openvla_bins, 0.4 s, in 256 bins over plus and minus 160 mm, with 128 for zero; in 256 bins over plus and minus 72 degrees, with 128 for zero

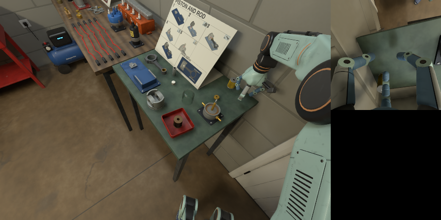R 372 -80 701, 0 55 83, -99 -12 8, 57, tips 0 -36 146, 32 18 146, -31 18 146. Base. Camera 580, 0 -56 -83

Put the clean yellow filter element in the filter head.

127 126 125 129 129 128 102 128 128 128 128 128 128 128 128 128 128 128 128
